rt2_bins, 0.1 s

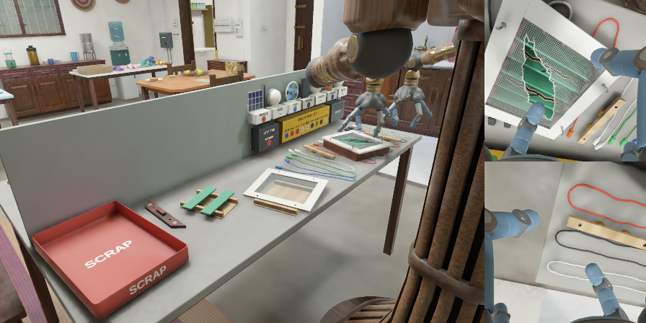R 482 -664 922, -1 -2 -100, 95 -32 0, 89, tips 0 -54 179, 146 0 158, 0 55 179, -146 0 158. L 512 -405 923, 1 2 -100, -95 32 0, 90, tips 0 55 179, 146 0 157, 0 -55 178, -146 0 157. Base. Camera -341 882 1397, 76 -52 -39, -57 -82 -3

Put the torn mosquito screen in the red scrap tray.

0 128 128 128 128 128 128 138 128 128 128 128 128 128 128 128 128 128 128 128 128 128 128 128 128 128 137 128 128 128 128 128 128 128 128 128 128 128 128 127 130 137
